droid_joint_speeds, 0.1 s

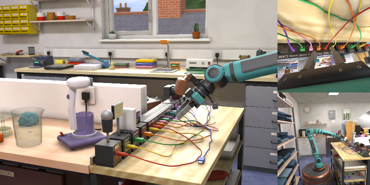R joints -19 -20 125 31 35 -45, 538 237 91, 51 50 -70, -70 71 -1, 48. Base. Camera -344 1385 471, 68 -70 -19, -72 -69 -3

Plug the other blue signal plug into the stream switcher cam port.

[-0.09, -0.05, 0.03, 0.35, 0.42, -0.73, 0.57, 0.000, 0.000, 0.00]
